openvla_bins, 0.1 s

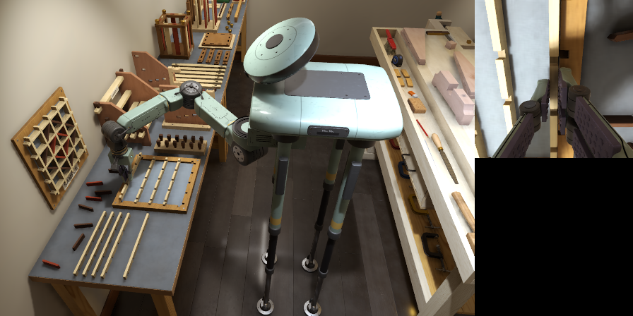R -466 80 1503, 1 73 68, -99 -7 9, 8. Base. Camera 1133, -1 -74 -68

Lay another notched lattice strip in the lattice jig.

129 130 130 128 128 128 1 128 128 128
